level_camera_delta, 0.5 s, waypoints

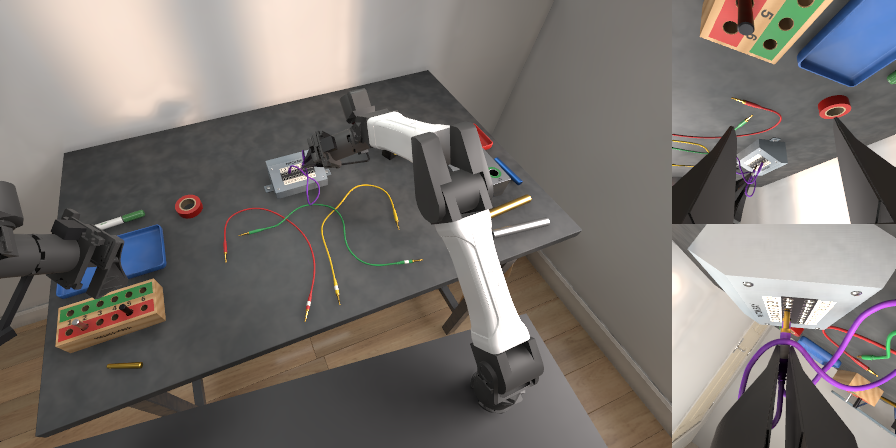R -73 618 620, -89 45 -1, 26 50 -82, 6. L -404 547 281, 24 81 53, -87 -6 49, 70. Camera 696, 0 82 58, 100 0 0

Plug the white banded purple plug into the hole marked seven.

R499507504500500500494 L500500500
